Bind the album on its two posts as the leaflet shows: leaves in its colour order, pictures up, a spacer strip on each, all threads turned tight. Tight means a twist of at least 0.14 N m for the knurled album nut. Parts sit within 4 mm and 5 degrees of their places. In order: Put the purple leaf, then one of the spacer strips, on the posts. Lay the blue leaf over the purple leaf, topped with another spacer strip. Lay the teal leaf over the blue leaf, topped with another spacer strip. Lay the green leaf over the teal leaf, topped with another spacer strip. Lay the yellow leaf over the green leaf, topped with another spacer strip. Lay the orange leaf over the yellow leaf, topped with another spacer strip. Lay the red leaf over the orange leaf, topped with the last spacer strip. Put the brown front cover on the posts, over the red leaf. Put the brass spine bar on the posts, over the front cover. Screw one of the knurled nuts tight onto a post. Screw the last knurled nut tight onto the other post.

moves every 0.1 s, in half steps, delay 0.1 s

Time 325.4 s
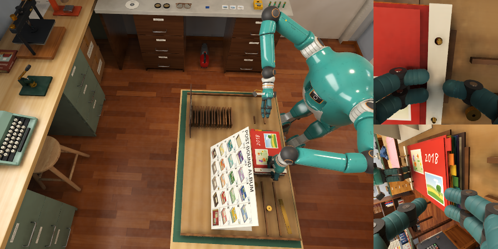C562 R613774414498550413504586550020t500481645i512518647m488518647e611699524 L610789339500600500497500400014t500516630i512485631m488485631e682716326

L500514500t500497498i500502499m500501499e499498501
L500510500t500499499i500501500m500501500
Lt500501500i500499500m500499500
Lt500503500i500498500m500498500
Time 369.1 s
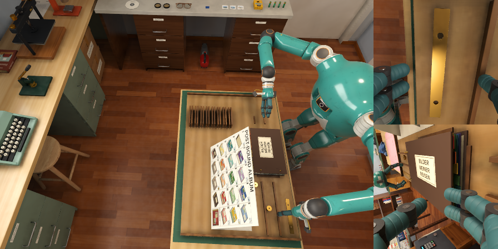C562 R613772414500550414501586550020t500481645i512518647m488518646e625747538 L628792285500600499400500504091t500559646i512451646m488451646e699720302

Lt500496499
Lt500498499m500496500
Li500499500
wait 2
Lt500493500i500506500m500506500
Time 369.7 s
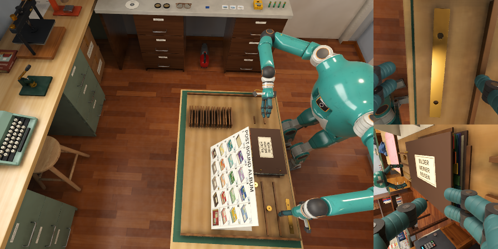C562 R613772414500550414501586550020t500481645i512518647m488518646e625747538 L628792285500600499400500504095t500556646i512445647m488444647e699720302

Lt500488499i500511500m500512500
Li500511499m500512499
Lt500493497i500511493m500512493
Lt500496497i500512488m500512487
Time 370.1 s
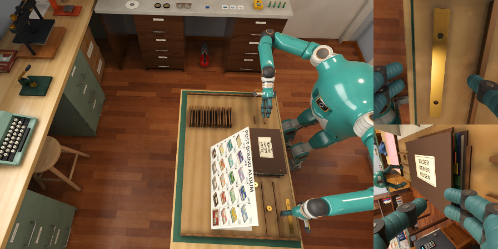C562 R613772414500550414501586550020t500481645i512518647m488518646e625747538 L628792285500600499400500504071t500545644i512457645m488457645e699720302

Lt500496496i500512486m500512486
Lt500494493i500511490m500511490
Lt500488487i500510494m500510495
Lt500489489i500510498m500510498
